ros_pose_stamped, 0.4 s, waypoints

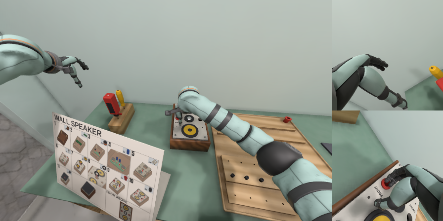R 611 26 100, -8 -2 -100, 96 25 -8, 43, tips 13 12 105, 18 68 105, 3 66 104. L 608 437 318, 37 7 -93, -91 -18 -38, 81, tips 13 8 104, 18 -86 105, 3 -87 105. Base. Head 9 29. Camera 202 16 525, 73 13 -67, 15 -99 -3
right_pose: {position: {x: 0.6109, y: 0.0256, z: 0.1002}, orientation: {x: -0.611, y: -0.791, z: 0.033, w: 0.025}}
right_gripper: {position: 0.0425}
right_thumb: {thumb_x: 0.0126, thumb_y: 0.0120, thumb_z: 0.1046}
right_index: {index_x: 0.0179, index_y: 0.0677, index_z: 0.1047}
right_middle: {middle_x: 0.0029, middle_y: 0.0664, middle_z: 0.1043}
left_pose: {position: {x: 0.6081, y: 0.4374, z: 0.3179}, orientation: {x: -0.759, y: 0.621, z: -0.124, w: 0.149}}
left_gripper: {position: 0.0806}
left_thumb: {thumb_x: 0.0129, thumb_y: 0.0083, thumb_z: 0.1038}
left_index: {index_x: 0.0180, index_y: -0.0864, index_z: 0.1048}
left_middle: {middle_x: 0.0034, middle_y: -0.0867, middle_z: 0.1050}
base: {forward: 0.0000, left: 0.0000, turn_left: 0.000}
head: {pan: 0.152, tilt: 0.500}

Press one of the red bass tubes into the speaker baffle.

right_pose: {position: {x: 0.6102, y: 0.0243, z: 0.0810}, orientation: {x: -0.610, y: -0.791, z: 0.036, w: 0.026}}
right_gripper: {position: 0.0423}
right_thumb: {thumb_x: 0.0127, thumb_y: 0.0118, thumb_z: 0.1046}
right_index: {index_x: 0.0179, index_y: 0.0662, index_z: 0.1051}
right_middle: {middle_x: 0.0030, middle_y: 0.0663, middle_z: 0.1048}
left_pose: {position: {x: 0.6096, y: 0.4373, z: 0.3171}, orientation: {x: -0.758, y: 0.624, z: -0.121, w: 0.146}}
left_thumb: {thumb_x: 0.0130, thumb_y: 0.0083, thumb_z: 0.1037}
left_index: {index_x: 0.0179, index_y: -0.0866, index_z: 0.1047}
left_middle: {middle_x: 0.0035, middle_y: -0.0862, middle_z: 0.1048}
